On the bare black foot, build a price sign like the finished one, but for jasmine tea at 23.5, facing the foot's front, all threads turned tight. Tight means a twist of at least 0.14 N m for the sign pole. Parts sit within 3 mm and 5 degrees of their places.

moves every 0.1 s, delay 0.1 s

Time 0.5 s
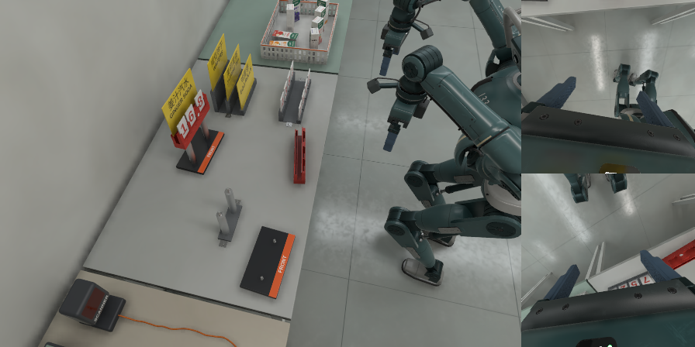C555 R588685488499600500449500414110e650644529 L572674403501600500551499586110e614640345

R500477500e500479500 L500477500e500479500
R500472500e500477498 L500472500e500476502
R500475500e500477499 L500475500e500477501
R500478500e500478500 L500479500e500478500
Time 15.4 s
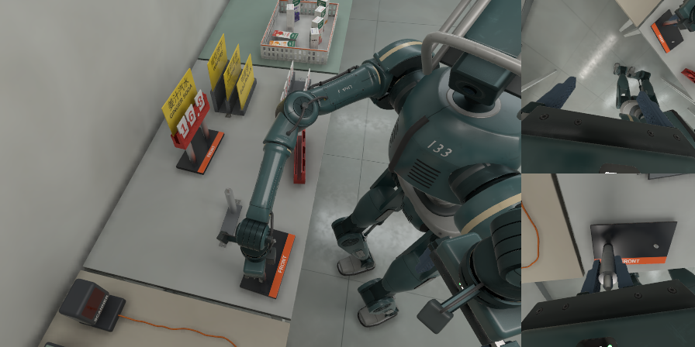C555 R480726331500600499533501594024e507646397 L552632283500600501473499596110e623598273

R500500501501562500500
R499500501501562499500
R500500501501561500500
R500500501501557500500
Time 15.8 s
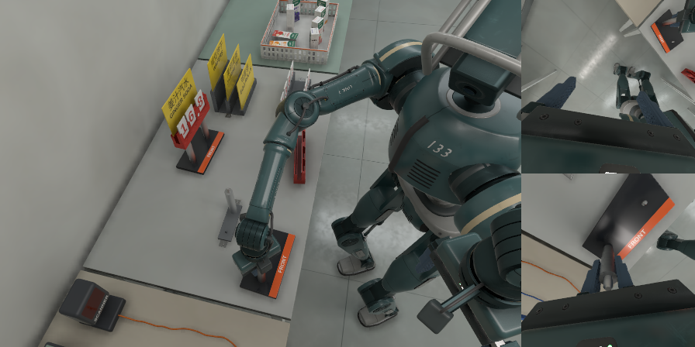C555 R480726331500600499594501535024e507646397 L552632283500600501473499596110e623598273

R500500501501538500500
hold
hold
hold
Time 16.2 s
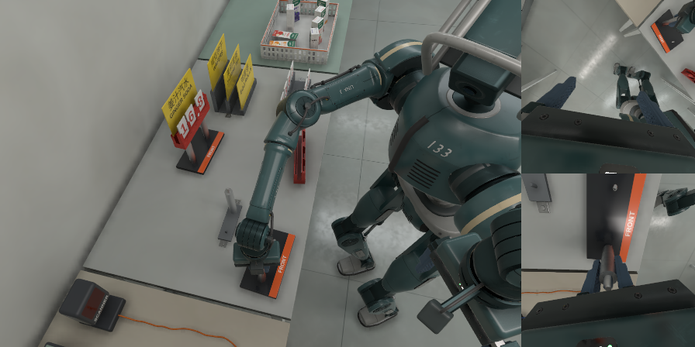C555 R480726331500600499600500502024e507645397 L552632283500600501473499596110e623598273

R500500501501500500514
hold
hold
hold
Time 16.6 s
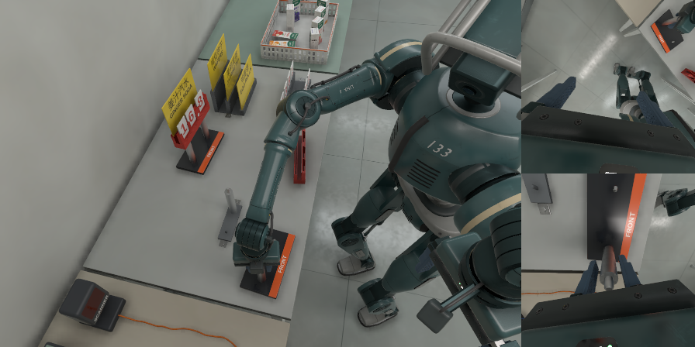C555 R480726331500600500600500502038e507645397 L552632284500600501473499596110e623598273

R500500499500486499500
R500500500500462499500
R500500500499444500500
R500500500499438500500
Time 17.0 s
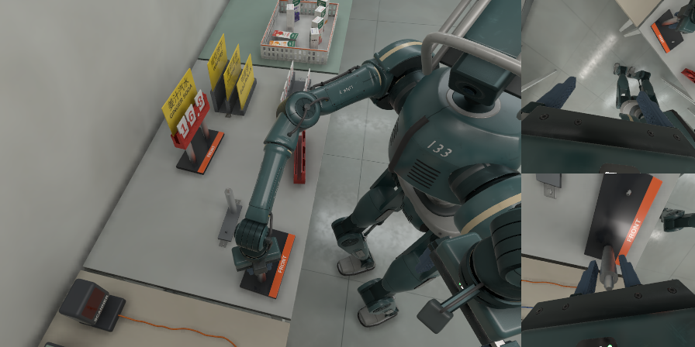C555 R480726331500600500589500546038e507646397 L552632283500600501473499596110e623598273

R500500500500438500500
R500500500500437500500
R500500500499437500500
R500500500499437500500
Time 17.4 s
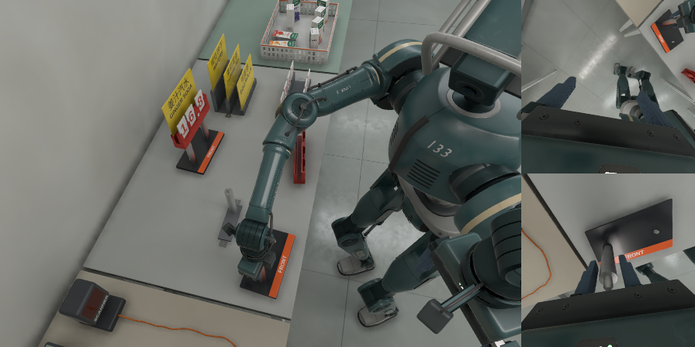C555 R480725331500600499521500598038e506649399 L552632283500600501473499596110e623598273

R500500500500437500500
R500501500500436500500
R500500500500437500500
R500500500500437500500
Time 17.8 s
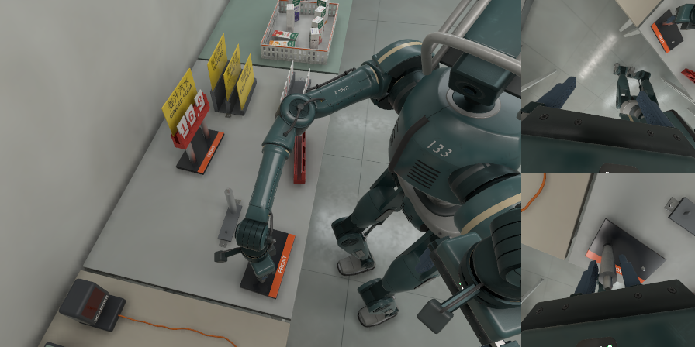C555 R480726331500600500436500577038e505651399 L552632283500600501473499596110e623598273

R500500500500437499500
R500500500499437499500
R500500500499436500500
R500500500499437500500
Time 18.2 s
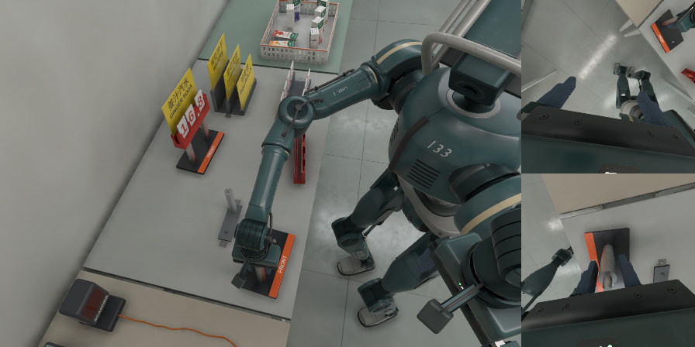C555 R480725331500600499400500498038e505653400 L552632283500600501473499596110e623598273

R500500500500437500500
R500500500500437500500
R500500500500437500500
R500500500500436500500
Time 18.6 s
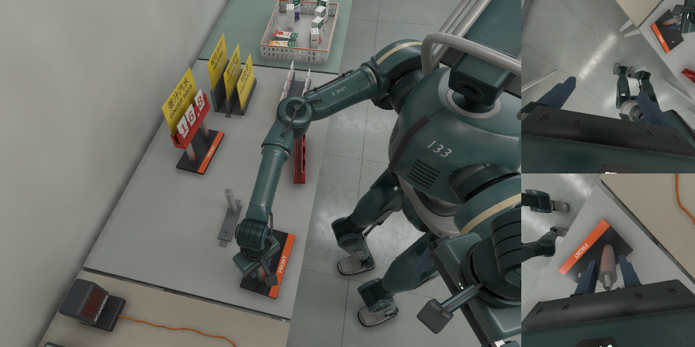C555 R480726331500600500439500421038e505654401 L552632283500600501473499596110e623598273

R500500500500436499500
R500500500500437499500
R500500500499450500479
R500500500499474500500
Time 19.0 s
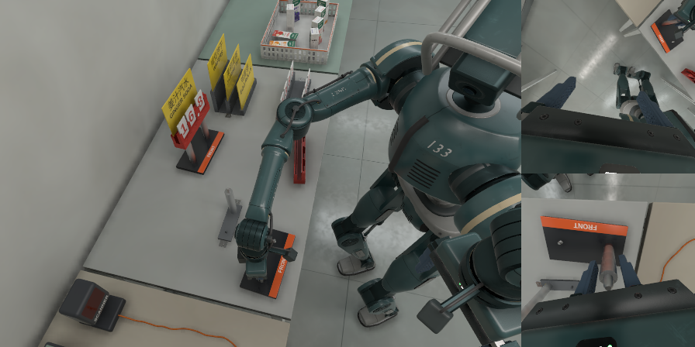C555 R480725331500600500518500402035e505655401 L552632283500600501473499596110e623598273

hold
hold
hold
hold
R500500501501514500500e501496499
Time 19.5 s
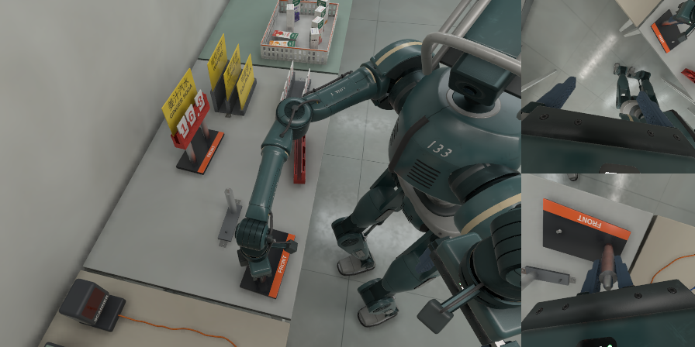C555 R480725331500600499524499403024e504655401 L552632283500600501473499596110e623598273

R500501501501537500500
R500501501501556500500
R500501501501562500500
R500501501501563500500
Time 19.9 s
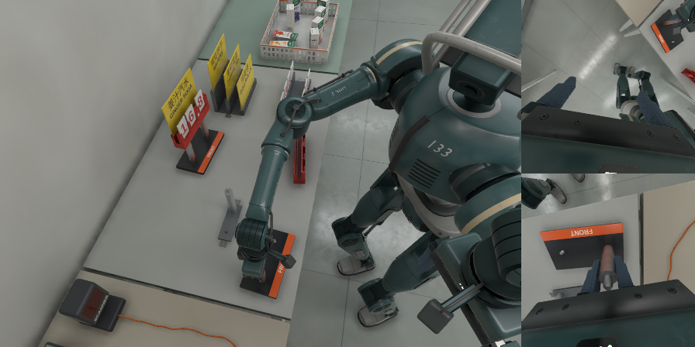C555 R480725331500600499459499409024e505654401 L552632283500600501473499596110e623598273

R500501501501563500500
R500501501501564500500
R500501501501563500500
R500501501501563500500e501494497
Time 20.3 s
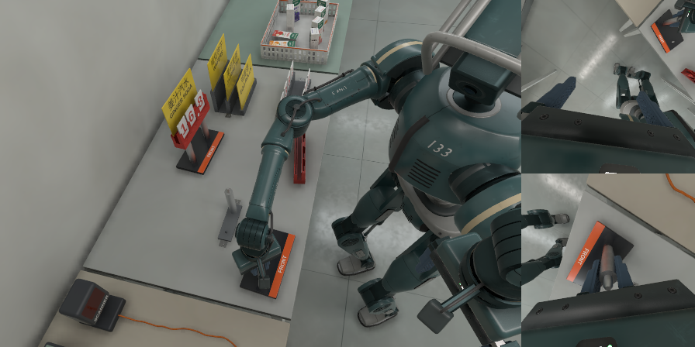C555 R480726331500600499403499475024e505653401 L552632283500600501473499596110e623598273

R500501501501563499500
R500500501501563499500
R500500501501564499500
R500500501501564499500
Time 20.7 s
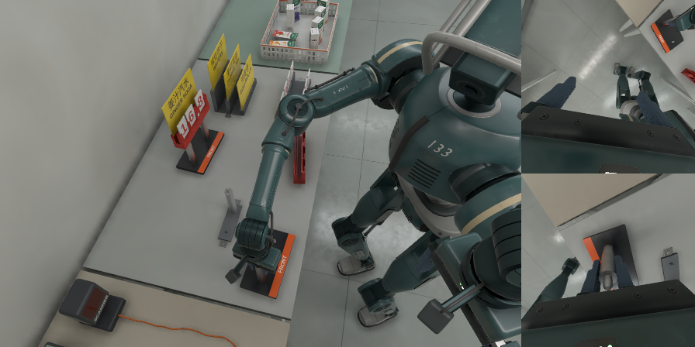C555 R480726331500600499420500560024e505651400 L552632283500600501473499596110e623598273

R500500500501563499500
R500500500501563499500
R500500501501563500500
R500500501501563500500
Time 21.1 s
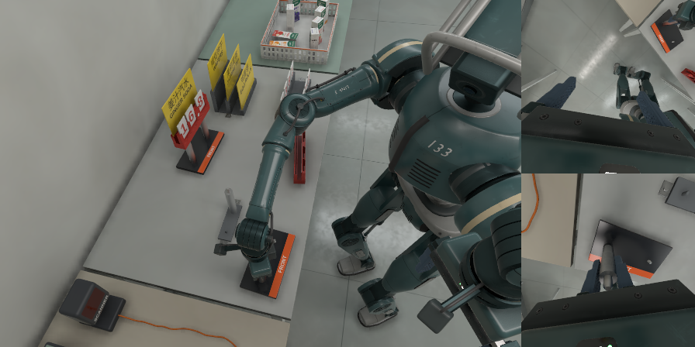C555 R480726331500600499497501600024e505650399 L552632283500600501473499596110e623598273

R499500501501564500500e502495496
R500500501501563500500
R500500501501564500500
R500500501501563499500
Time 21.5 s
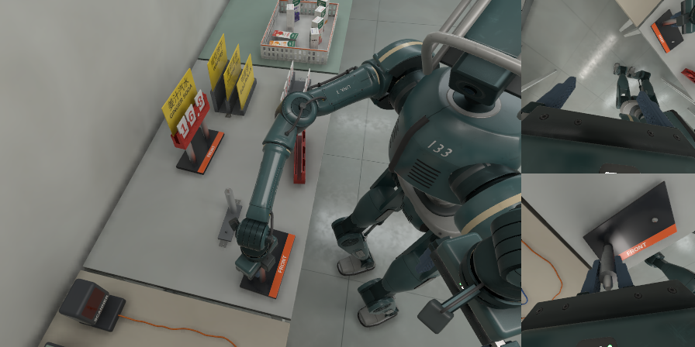C555 R480726331500600499577501564024e506648398 L552632283500600501473499596110e623598273

R500500501501563499500
R500500501501549500500
R500500501501526500500
R500500501501508499500
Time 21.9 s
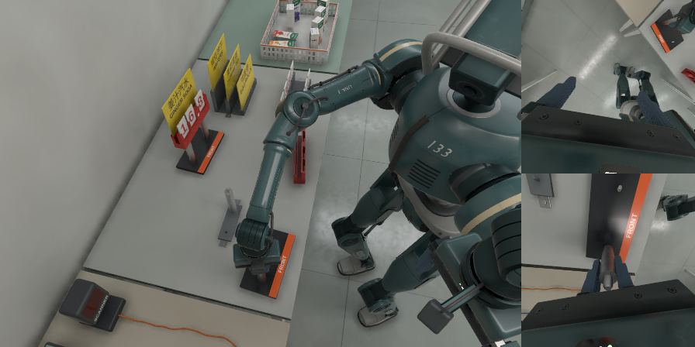C555 R480726331500600499600500503024e507646398 L552632283500600501473499596110e623598273

hold
hold
R500500501501500500514
hold
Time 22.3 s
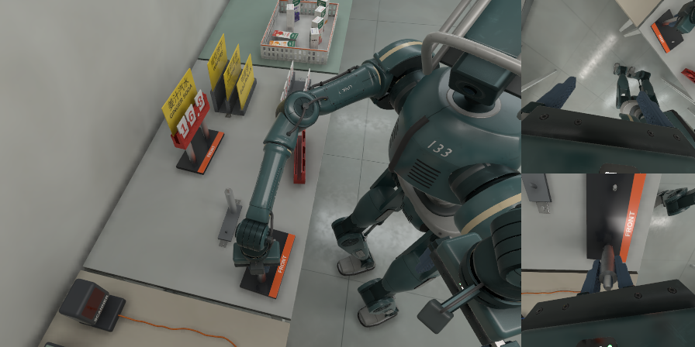C555 R480726331500600499600500501024e507646397 L552632283500600501473499596110e623598273

hold
R500500500500499499500
R500500499500486499500
R500500500500463500500
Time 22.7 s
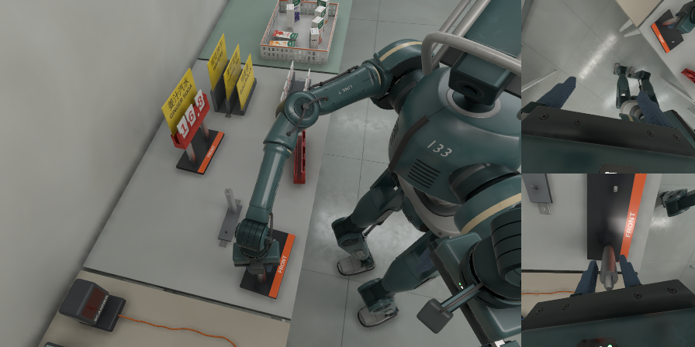C555 R479726331500600500600500508038e507647397 L552632283500600501473499596110e623598273

R501501500499444500500e499500501
R501501500499437500500
R500500500500436500500
R500500500500437500500
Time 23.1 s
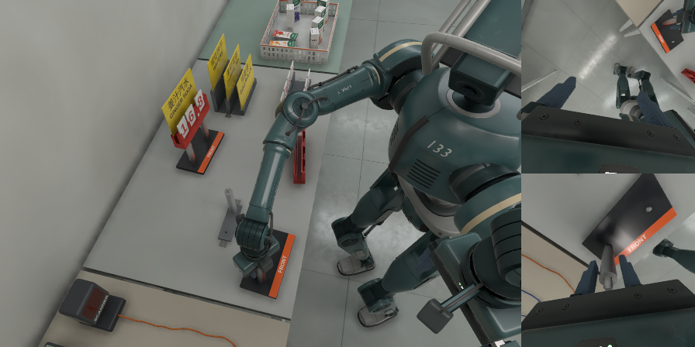C555 R480726331500600499561500580038e506648398 L552632283500600501473499596110e623598273

R500500500500438500500
R500500500500437500500
R500500500500436499500
R500500500500437499500
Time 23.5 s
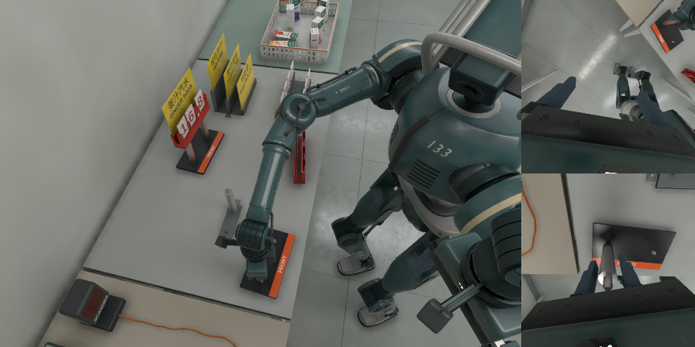C555 R480726331500600500476500597038e506650399 L552632283500600501473499596110e623598273

R500500500499437500500
R500500500499437500500
R500500500499437500500
R500500499500437500500
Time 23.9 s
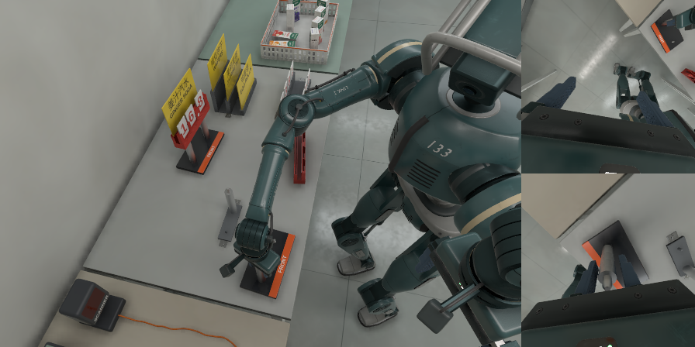C555 R480726331500600499409500542038e505652400 L552632283500600501473499596110e623598273

R500500500500437500500
R500500500500437500500
R500500500500437499500
R500500500500437499500
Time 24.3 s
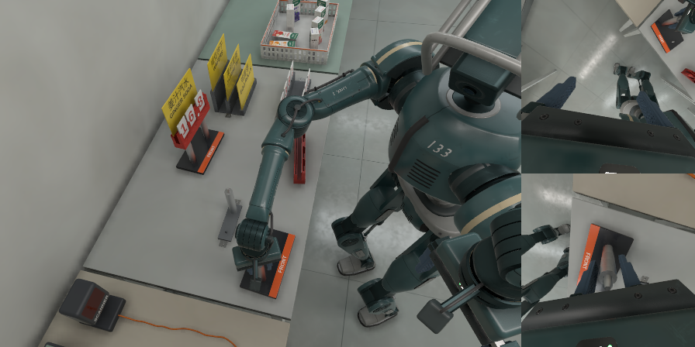C555 R480726331500600500410500455038e505654400 L552632283500600501473499596110e623598273

R500500500499436499500
R500500500499436500500
R500500500499437500500
R500500500500437500500
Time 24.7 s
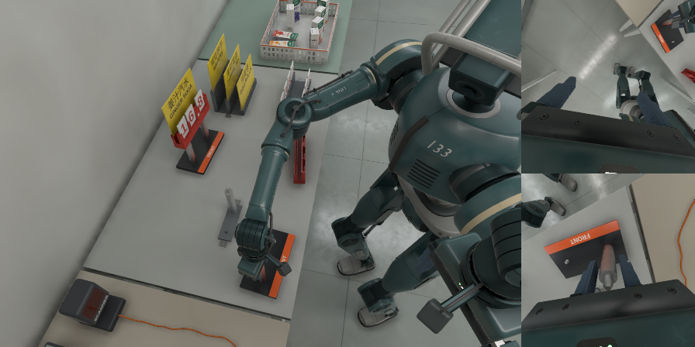C555 R480726331500600499480499402038e505655401 L552632283500600501473499596110e623598273

R500500500500451500479
R500500500500475500500
R500500500500493500500
hold
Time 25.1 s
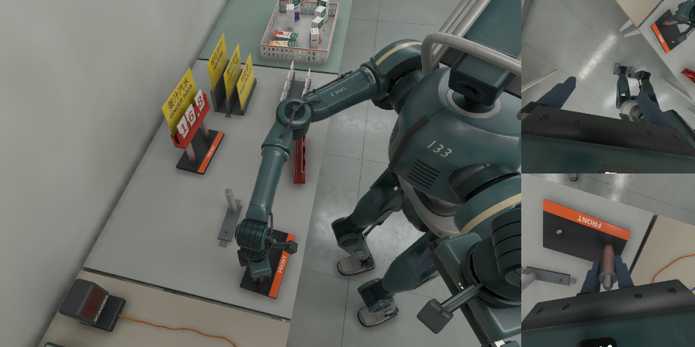C555 R480726331500600499524499403024e505656401 L552632283500600501473499596110e623598273

hold
hold
R500501501500513500500
R500501501500537500500e500494500
R500501500501556500500
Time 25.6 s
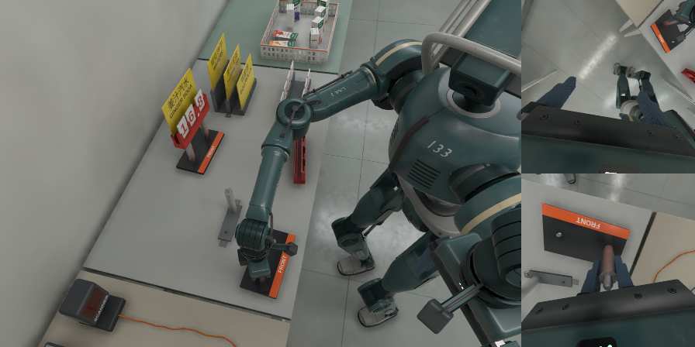C555 R480726331500600499503499400024e505655401 L552632283500600501473499596110e623598273

R500501500501563500500
R500501501501563500500
R500501501501563500500
R500501501501564500500
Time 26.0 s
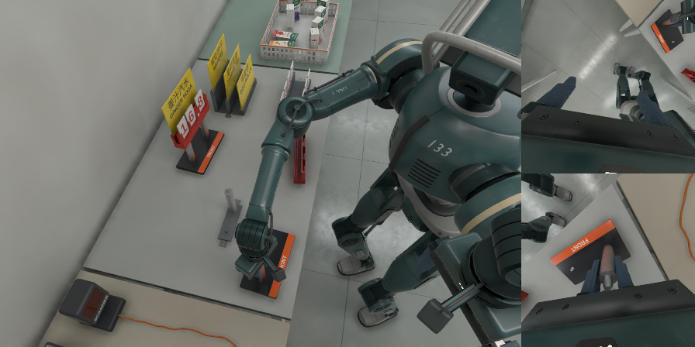C555 R480726331500600499423499436024e505653400 L552632283500600501473499596110e623598273

R500501501501563500500
R500501501501564500500
R500501501501563500500
R500501501501563500500
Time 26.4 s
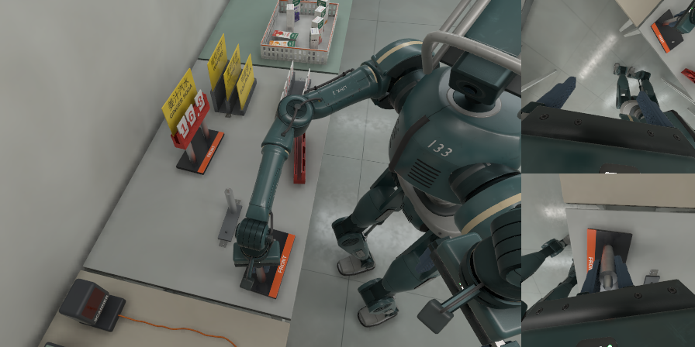C555 R480726331500600499402500520024e505652400 L552632283500600501473499596110e623598273

R500501501501563499500
R500501501501563499500
R500501501501563499500e502495495 Le500501500
R500501501501563499500
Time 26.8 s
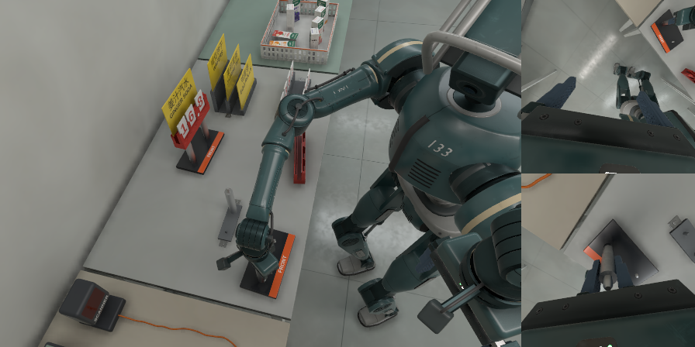C555 R480726331500600499454501589024e505651400 L552632283500600501473499596110e623598273

R500501501501564499500
R500501501501563499500
R500501501501563500500
R500501501501563500500
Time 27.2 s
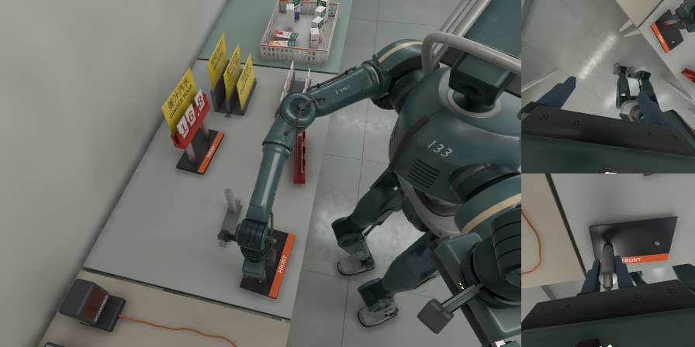C555 R480726331500600499541501591024e506649399 L552632283500600501473499596110e623598273

R500501501501563499500
R500501501501563499500
R500501501501563500500
R500500501501550500500
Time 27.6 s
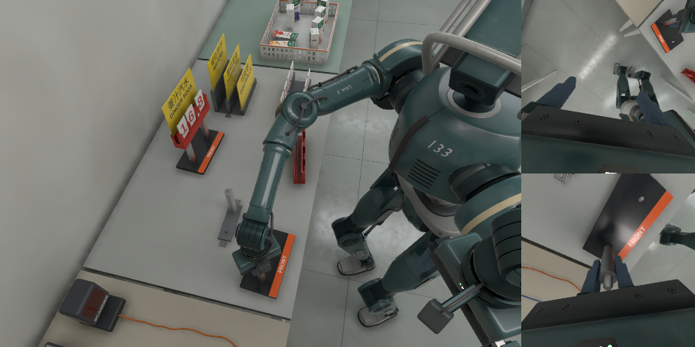C555 R480726331500600499597501524024e506647398 L552632283500600501473499596110e623598273

R500500501501525499500
R500500501501508499500
hold
hold
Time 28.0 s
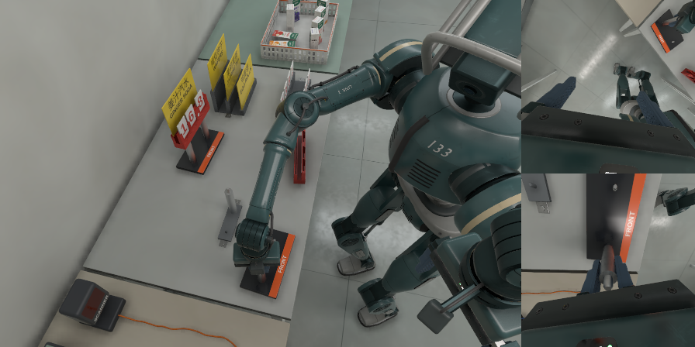C555 R480726331500600499600500501024e507646397 L552632283500600501473499596110e623598273

R500500501501499500514
hold
R500500500
R500500499500500499500
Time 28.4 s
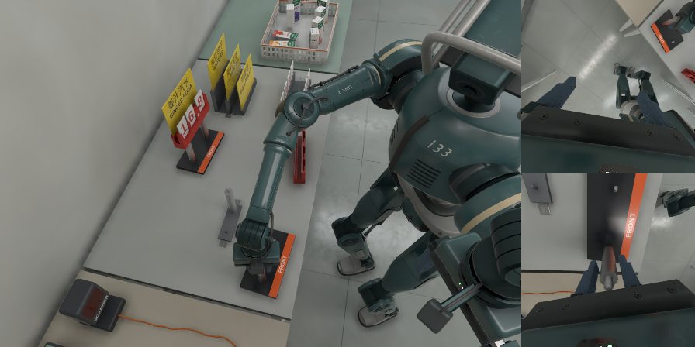C555 R480726331500600500600500502038e507646397 L552632284500600501473499596110e623598273

R500500499500487499500
R500500500499463500500
R501500500499444500500
R500500500500438500500
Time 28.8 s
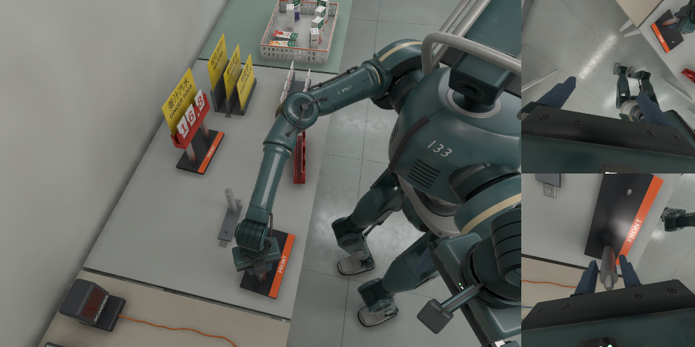C555 R480726331500600499589500545038e506648398 L552632283500600501473499596110e623598273

R500500500500437500500
R500500500500437500500
R500500500500437500500
R500500500500437500500
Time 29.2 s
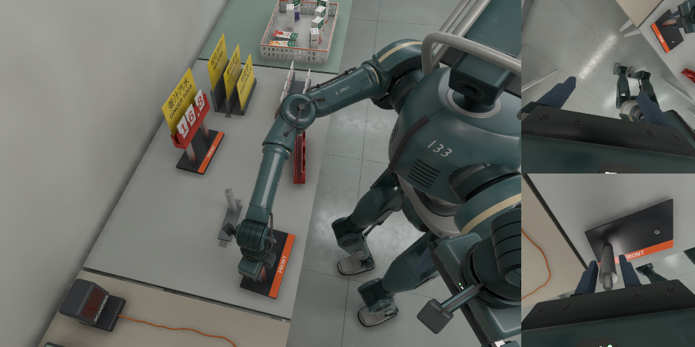C555 R480726331500600500521500598038e506650399 L552632283500600501473499596110e623598273

R500500500499437499500e500500501
R500500500499437499500
R500500500499437500500
R500500500500436500500
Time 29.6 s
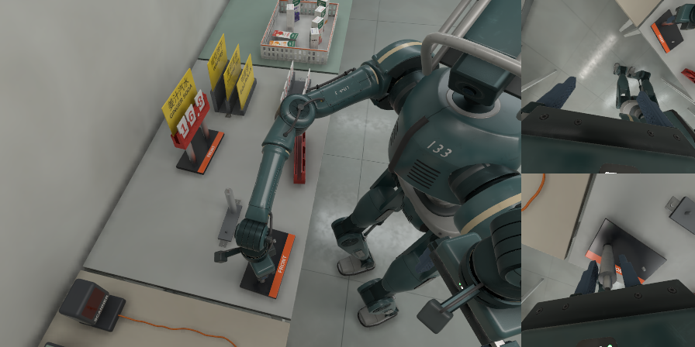C555 R480726331500600499437501577038e505651399 L552632283500600501473499596110e623598273

R500500500500436500500
R500500500500438500500
R500500500499437500500
R500500500499437500500
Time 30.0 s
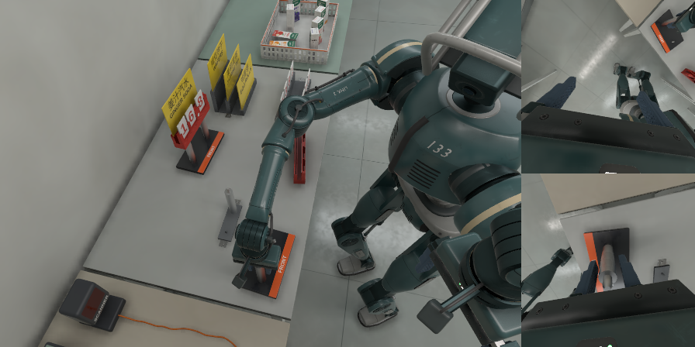C555 R480726331500600500400500498038e505653400 L552632283500600501473499596110e623598273

R500500500500437499500
R500501500500437500500
R500501499500437500500
R500500500499436500500
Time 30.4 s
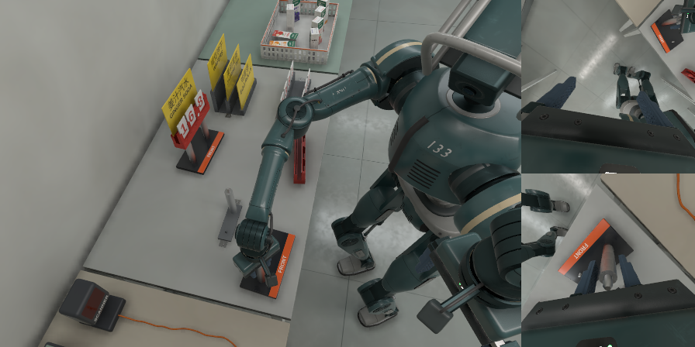C555 R480726331500600500439500421038e505654400 L552632283500600501473499596110e623598273

R500500500500436499500
R500500500500437499500
R500500500500450500479
R500500500500474500500
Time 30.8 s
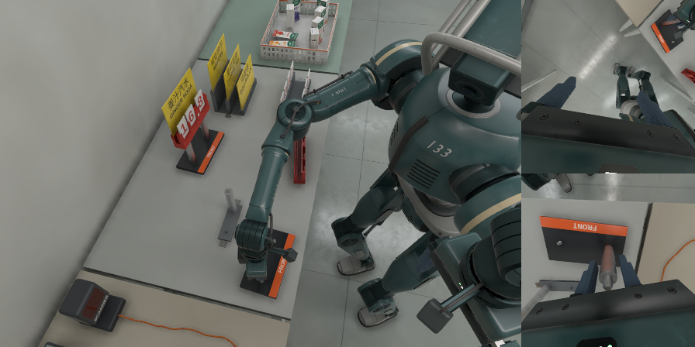C555 R480726331500600500518500402038e505656401 L552632283500600501473499596110e623598273

R500500500
hold
hold
hold
R500500501500514500500
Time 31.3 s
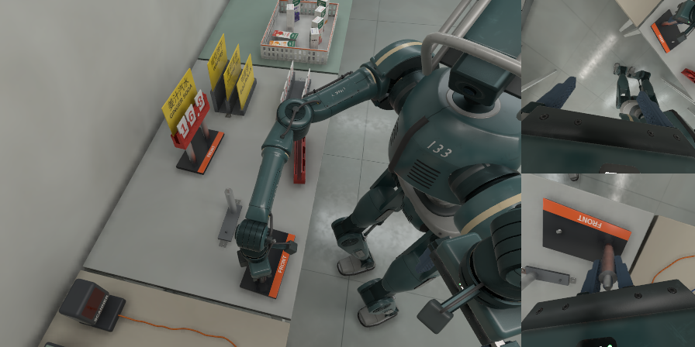C555 R480726331500600500525500403024e505656401 L552632283500600501473499596110e623598273

R500500500500537500500
R500500500500556500500
R500500500500562500500e500495499
R500500500501563500500
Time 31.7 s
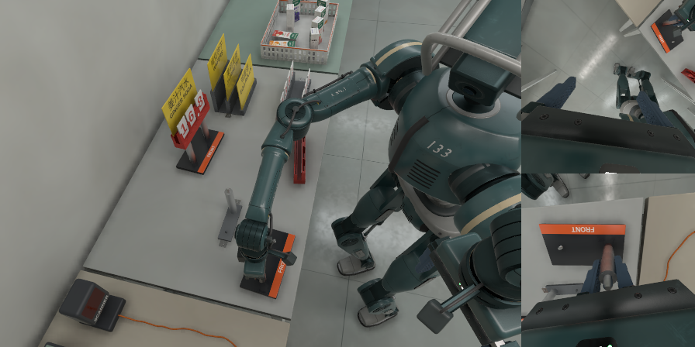C555 R480726331500600499469499405024e505655401 L552632283500600501473499596110e623598273

R500500500501563500500
R500500501501563500500
R500500500501564500500
R500500500501563500500
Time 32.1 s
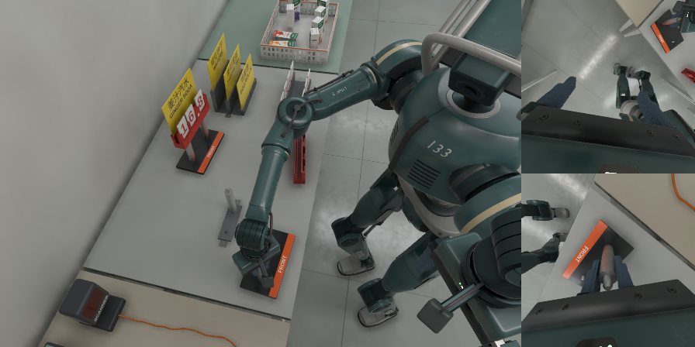C555 R480726331500600499407500464024e505653401 L552632283500600501473499596110e623598273

R500500500501564500500
R500500500501563500500
R500500500501563500500
R500500500501563499500e502494495 Le500500499
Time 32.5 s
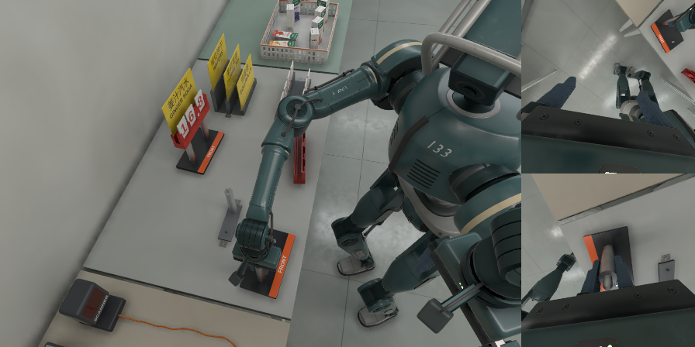C555 R480726331500600499414500551024e505652400 L552632283500600501473499596110e623598273

R500500501501563499500
R499500500501563499500
R499500501501563499500
R499500501501564500500
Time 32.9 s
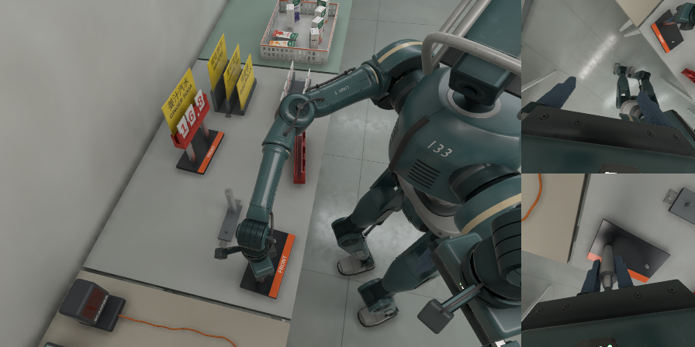C555 R480726331500600499486501599024e506650399 L552632283500600501473499596110e623598273

R499500501501564500500
R499500501501563500500
R499500501501563500500
R499500501501563500504
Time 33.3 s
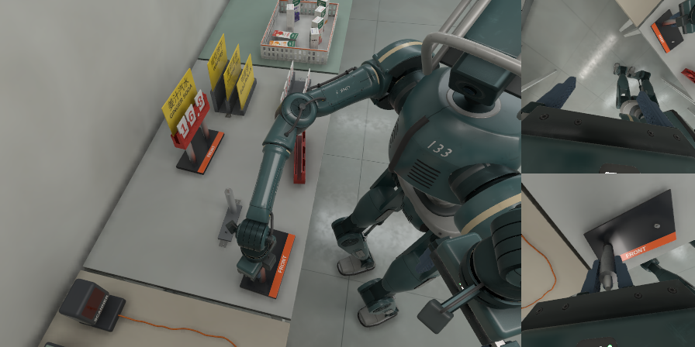C555 R480726331500600499569501572024e506648398 L552632283500600501473499596110e623598273

R500500501501563499500
R500500501501549499500
R500500501501525500500
R500500501501508500500
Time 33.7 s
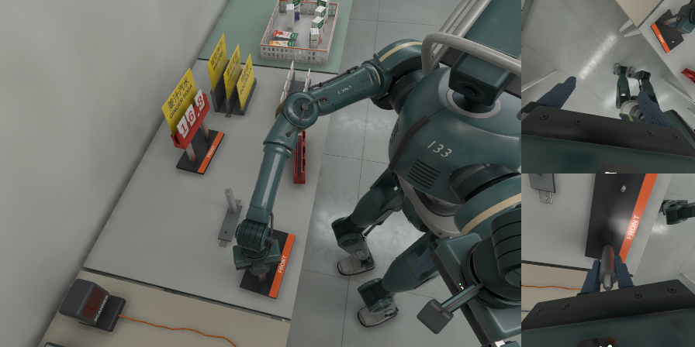C555 R480726331500600499600500505024e507647397 L552632283500600501473499596110e623598273

hold
hold
hold
hold
R500500501500500499514
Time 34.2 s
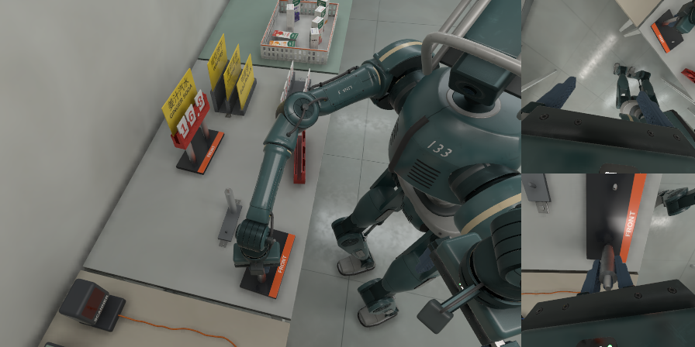C555 R480726331500600499600500502024e507647397 L552632283500600501473499596110e623598273

hold
hold
hold
R500500500500486500500
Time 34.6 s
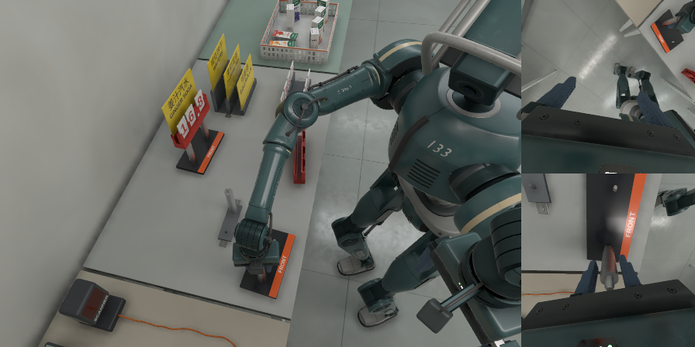C555 R480726331501600499600499501038e506647398 L552632283500600501473499596110e623598273

R500500500500462500500
R500500500500444500500
R500500500500438500500
R500500500499438500500
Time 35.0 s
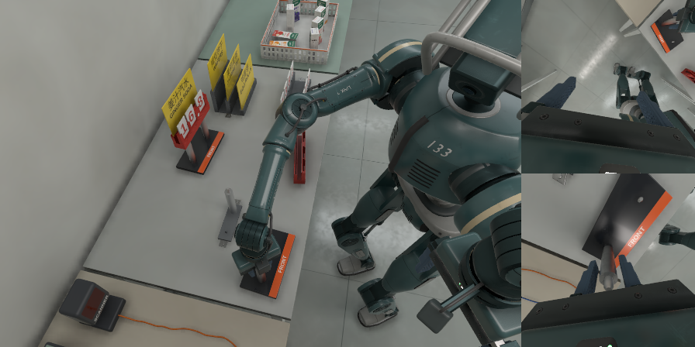C555 R480726331501600500577500564038e506649398 L552632283500600501473499596110e623598273

R500500500499437500500
R500500500500437500500
R500500500500437500500e500502499
R500500500499437500500
